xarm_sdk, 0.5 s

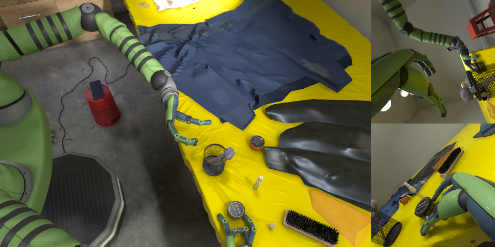R 713 -468 17, 34 90 -28, 94 -34 3, 43, tips 15 -1 146, 16 80 143, 6 34 79. L 690 -216 184, 63 -77 -6, 75 63 -17, 84, tips 15 9 143, 23 -90 144, 7 -90 144. Camera 500 -628 889, 18 53 -83, 94 -33 -1
right.set_servo_cartesian([712.8, -468.3, 17.1, 173.8, -73.9, 75.9])
right.set_gripper_position(307)
right.move_thumb(15.3, -0.8, 145.7)
right.move_index(15.6, 79.9, 143.0)
right.move_middle(6.5, 33.6, 79.2)
left.set_servo_cartesian([690.2, -216.2, 183.6, -110.0, 79.3, -160.3])
left.set_gripper_position(605)
left.move_thumb(15.0, 8.7, 143.4)
left.move_index(23.2, -90.4, 144.0)
left.move_middle(6.6, -90.5, 144.1)

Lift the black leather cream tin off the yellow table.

right.set_servo_cartesian([721.5, -443.8, 13.4, 173.9, -73.9, 75.9])
right.set_gripper_position(381)
right.move_thumb(15.4, -6.7, 143.7)
right.move_index(15.5, 88.9, 143.8)
right.move_middle(6.5, 33.5, 80.9)
left.move_thumb(15.1, 8.8, 143.4)
left.move_index(23.0, -90.0, 143.9)
left.move_middle(6.6, -90.7, 144.1)
